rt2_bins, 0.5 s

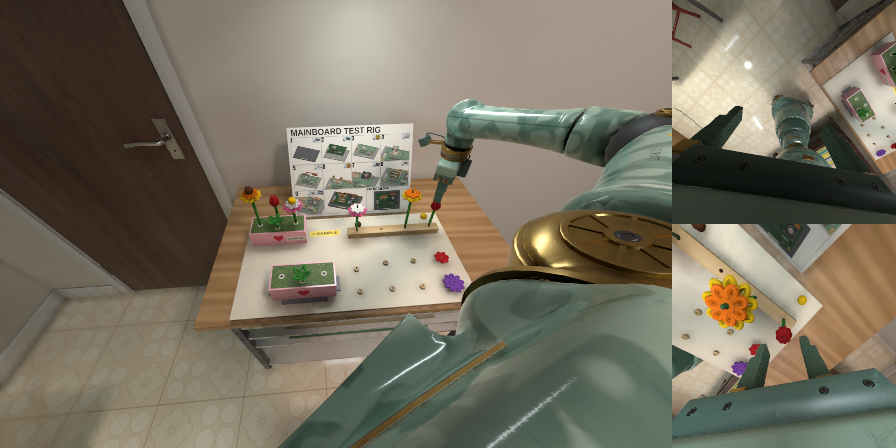R 321 -630 172, -3 -4 -100, 28 -96 3, 43. L 454 189 445, 0 0 -100, 0 -100 0, 110. Base. Camera 116 -53 606, 52 -45 -73, -65 -76 0

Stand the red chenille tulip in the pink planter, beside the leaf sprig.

0 128 128 125 128 128 128 156 128 128 128 128 128 128 0 128 128 128
